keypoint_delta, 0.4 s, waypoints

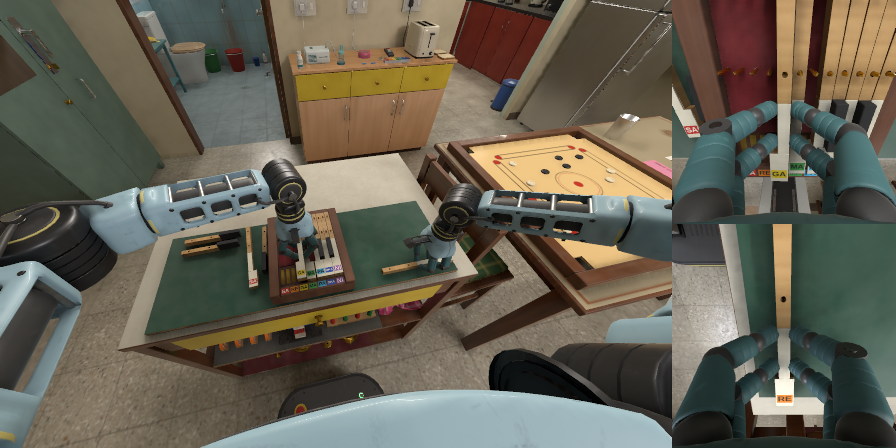R 247 544 308, 0 100 0, -21 0 98, 7, tips 18 -12 130, 19 12 130, -19 12 130, -19 -12 130. L -94 493 316, 1 100 -1, 98 -1 21, 10, tips 19 13 130, 19 -13 131, -19 -13 131, -19 13 131. Base. Camera 1375, 0 78 63, 100 0 0

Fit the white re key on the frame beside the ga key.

R500500500499500507502500493t500507497i500489495m500488495r500511495 L500500501509501500491501496t500505500i500495500m500495500r500505500 B500500500
